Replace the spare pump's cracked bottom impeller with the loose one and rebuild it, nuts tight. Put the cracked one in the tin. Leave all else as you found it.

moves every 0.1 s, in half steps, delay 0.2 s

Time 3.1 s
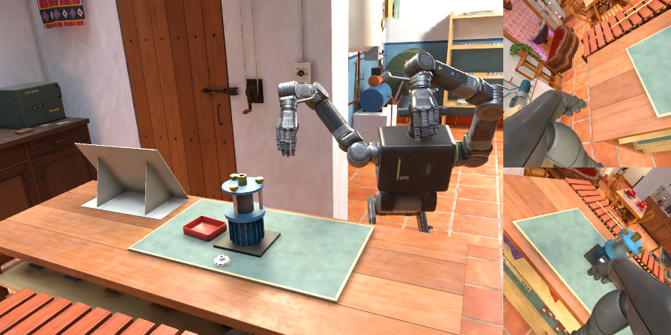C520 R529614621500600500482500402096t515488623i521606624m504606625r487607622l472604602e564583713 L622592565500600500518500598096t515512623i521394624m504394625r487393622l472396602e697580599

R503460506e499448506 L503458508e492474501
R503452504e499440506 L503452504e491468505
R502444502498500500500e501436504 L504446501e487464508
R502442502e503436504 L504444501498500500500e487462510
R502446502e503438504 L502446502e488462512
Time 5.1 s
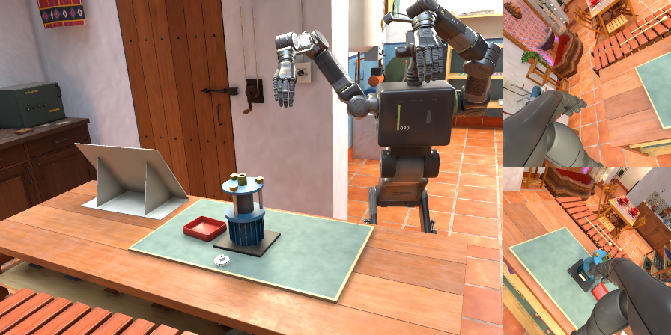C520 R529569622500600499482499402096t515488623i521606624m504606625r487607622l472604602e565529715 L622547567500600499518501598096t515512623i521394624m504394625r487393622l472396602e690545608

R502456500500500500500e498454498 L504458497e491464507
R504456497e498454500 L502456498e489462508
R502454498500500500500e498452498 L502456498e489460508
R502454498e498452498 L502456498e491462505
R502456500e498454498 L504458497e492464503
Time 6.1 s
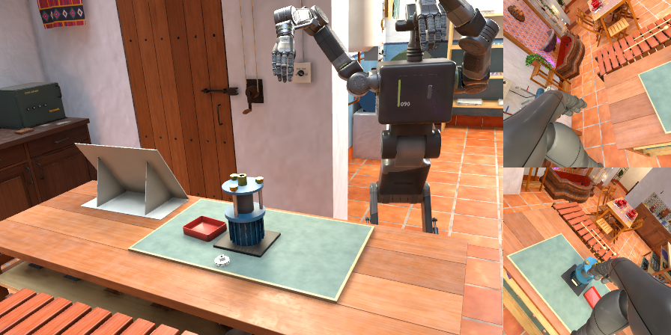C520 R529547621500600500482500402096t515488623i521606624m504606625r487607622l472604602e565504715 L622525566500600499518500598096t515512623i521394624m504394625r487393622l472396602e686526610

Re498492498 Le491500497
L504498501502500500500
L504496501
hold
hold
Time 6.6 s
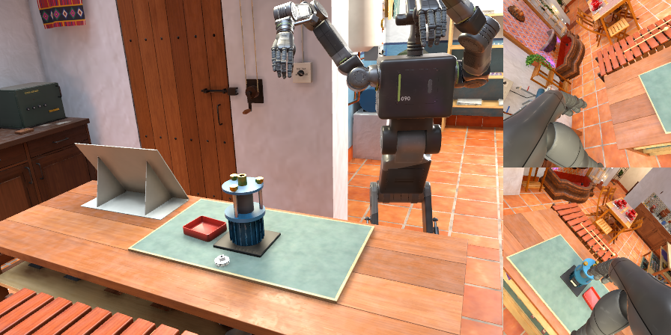C520 R529545621500600500482500402096t515488623i521606624m504606625r487607622l472604602e565499715 L622523565500600500518500598096t515512623i521394624m504394625r487393622l472396602e685524609

hold
B501499499
B503494497
B506487495
B510480492
B513474489
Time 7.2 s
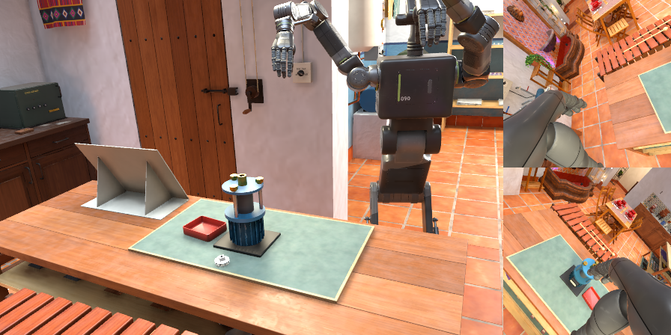C520 R528544621500600500481500402096t515488623i521606624m504606625r487607622l472604602e564499715 L621523565500600500518500598096t515512623i521394624m504394625r487393622l472396602e684523609

L493500497500500500500 B516467486
R497500496 L497500496 B518461484
B521457482
B523453480
B525449478
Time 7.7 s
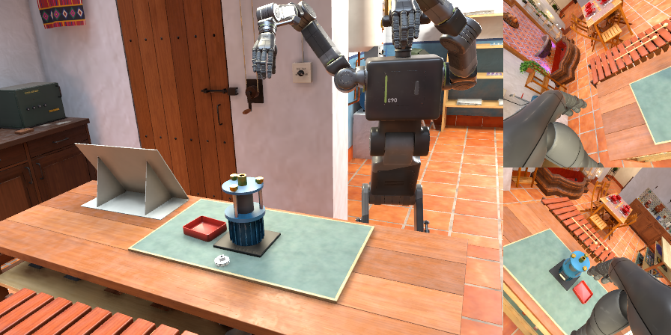C520 R509544623500600500477500403096t515488623i521606624m504606625r487607622l472604602e549499715 L600523563500600500523500597096t515512623i521394624m504394625r487393622l472396602e665523604

B526445477
B527442476
B528441475
B528441475
B528441475
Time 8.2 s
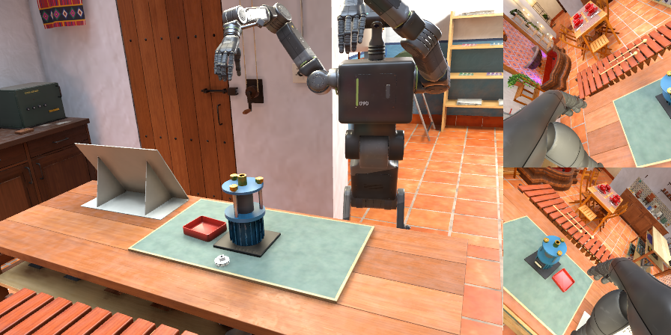C520 R476544628500600500470500405096t515488623i521606624m504606625r487607622l472604602e523499716 L561523561500600500530500595096t515512623i521394624m504394625r487393622l472396602e629523597

B527443476
B526444477
B525447478
B524451479
B522455480
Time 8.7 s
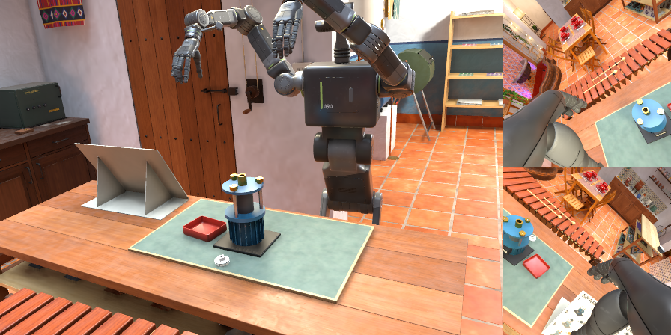C520 R438545637500600500461500408096t515488623i521606624m504606625r487607622l472604602e494499721 L517523563500600500539500592096t515512623i521394624m504394625r487393622l472396602e589523592

B520459483
B517464485
B514471488
B511477490
B508484493
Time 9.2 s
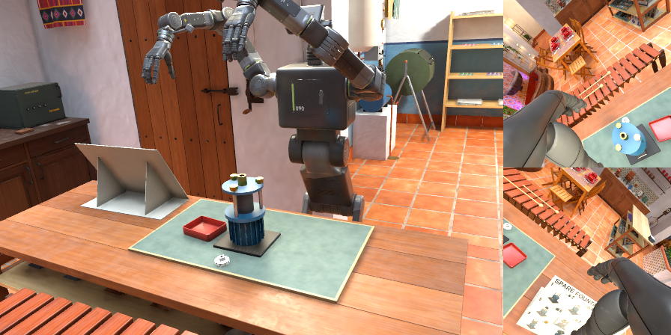C520 R410545646500600500455500411096t515488623i521606624m504606625r487607622l472604602e472499726 L484523566500600500545500589096t515512623i521394624m504394625r487393622l472396602e558523590

B505491496
hold
hold
hold
hold
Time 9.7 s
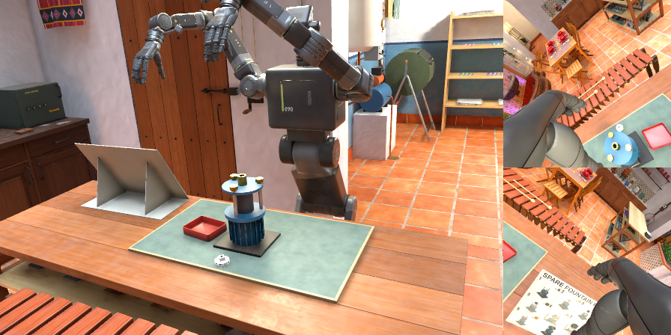C520 R401545649500600500453500412096t515488623i521606624m504606625r487607622l472604602e465499728 L473523568500600500547500588096t515512623i521394624m504394625r487393622l472396602e548523590

hold
hold
hold
hold
hold
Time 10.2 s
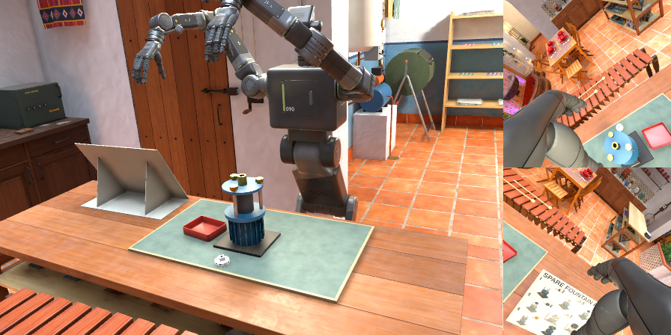C520 R402544649500600499453500412096t515488623i521606624m504606625r487607622l472604602e464499728 L474523568500600500547500588096t515512623i521394624m504394625r487393622l472396602e547523591

hold
hold
hold
R500500500495498498500
R499502498489496496500e489514514
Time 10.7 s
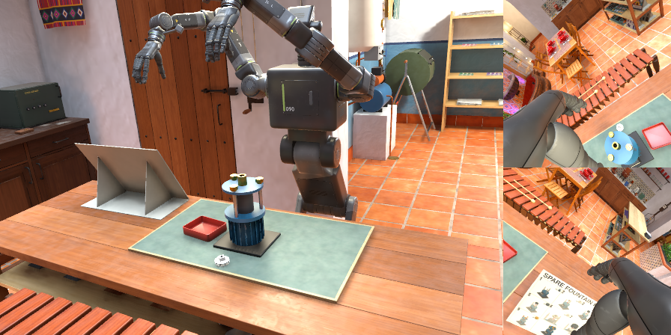C520 R402544649500600500453500412096t515488623i521606624m504606625r487607622l472604602e465499728 L474523568500600500547500588096t515512623i521394624m504394625r487393622l472396602e548523591

R500506496482494495500
R499508494476492492500e480528528
R496508493469492491500e474536533
R493508490462492490500e469546537
R493510486457490490500e462558541
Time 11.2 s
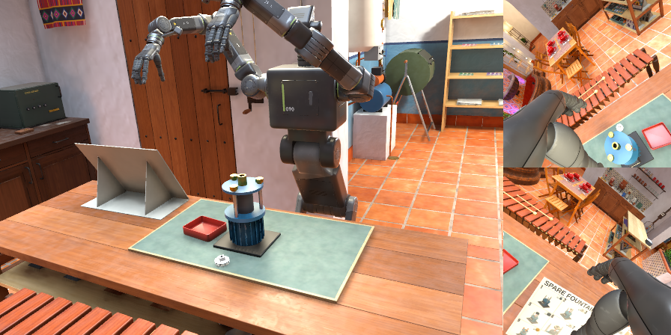C520 R401546648504599488457491410096t515488623i521606624m504606625r487607622l472604602e462503732 L474523568500600500547500588096t515512623i521394624m504394625r487393622l472396602e548523591

R492512479453492490500e458566541
R489512474449494487500e454576538
R489512468446496486500e449586532
R487514460446500485500e445596525
R487518451445504483500e443602515
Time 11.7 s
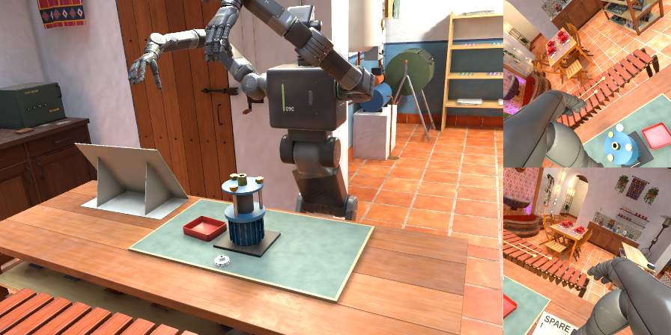C520 R399548642514586452461460417096t515488623i521606624m504606625r487607622l472604602e453518742 L474522569500600500547500588096t515512623i521394624m504394625r487393622l472396602e548523591

R489524441448506481500e440606501
R496530428456508479500e438608484
R507536414465506475500e440604469
R524544399473504473500e439600450
R543548387484502472500
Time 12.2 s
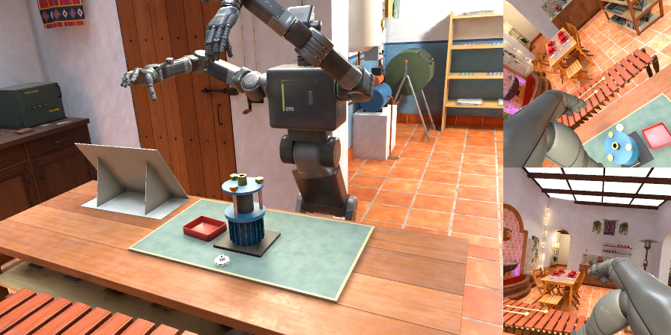C520 R395553628522553418451433444096t515488623i521606624m504606625r487607622l472604602e438543745 L474522569500600500547500588096t515512623i521394624m504394625r487393622l472396602e548523590

R566550376497498475500
R586554368509494482500
R599554371522490491500
R596552392535490503500
R581542420544492516500
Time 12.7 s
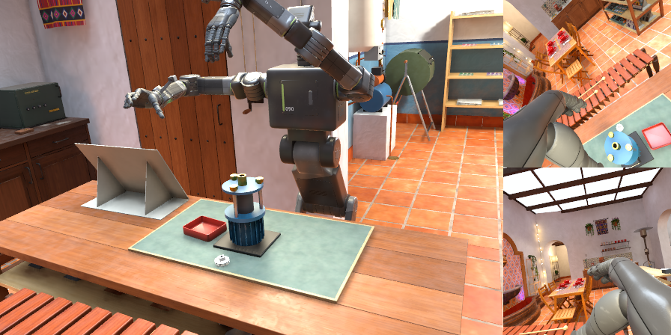C520 R407565598532538413437441450096t515488623i521606624m504606625r487607622l472604602e423566727 L474523568500600500547500588096t515512623i521394624m504394625r487393622l472396602e548523590

R555538453547496523500
R533532477546496526500
R517526494545498527500
R509520505543496528500
R506514513543496528500
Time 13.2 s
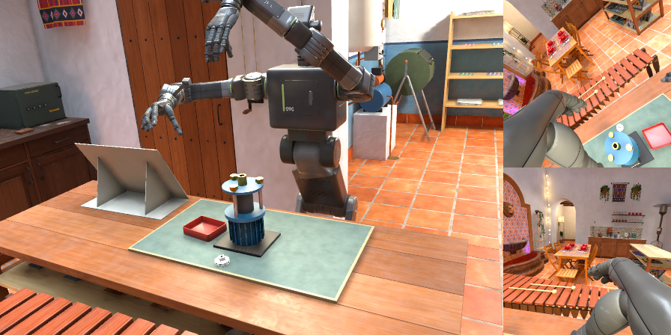C520 R424577579532566433445455430096t515488623i521606624m504606625r487607622l472604602e417568706 L474523568500600500547500588096t515512623i521394624m504394625r487393622l472396602e548523591

R505510520542496526500
R503504525538494523500
R503502528535492521500
R503498530532492520500
R505496529530492516500e500492478
